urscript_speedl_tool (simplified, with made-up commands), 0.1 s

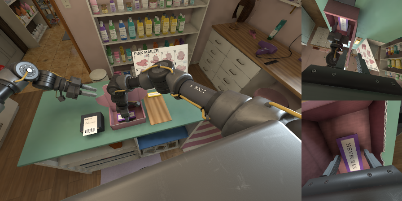R -161 697 378, 0 100 0, 27 1 -96, 73. L -313 504 418, 77 61 18, -25 3 97, 30. Base. Camera 732, 0 81 58, 100 0 0

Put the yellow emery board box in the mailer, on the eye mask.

right: speedl(in_tool([0.051, -0.001, -0.195, 0.00, 0.00, 0.00]), a=5)
right: rq_move(87)
left: speedl(in_tool([0.000, 0.000, 0.000, 0.00, 0.00, 0.00]), a=5)
left: rq_move(185)
set_base([0.000, 0.000, 0.00])
